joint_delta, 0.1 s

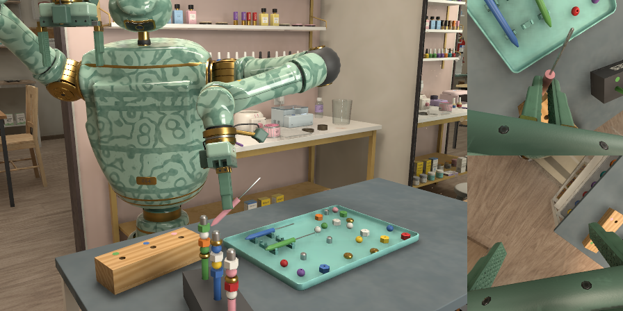R joints 144 23 -93 95 -93 125 -149, 403 -74 389, 0 0 -100, 0 100 0, 110. L joints 116 54 -113 115 100 -89 1, 521 278 105, 30 13 -95, 95 -2 30, 9. Torso joints 262. Base. Camera 1378 374 410, -97 -9 -23, -9 100 -1

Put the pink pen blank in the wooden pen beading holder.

R500501500500500500500500 L513428482492504437518491 B500500500
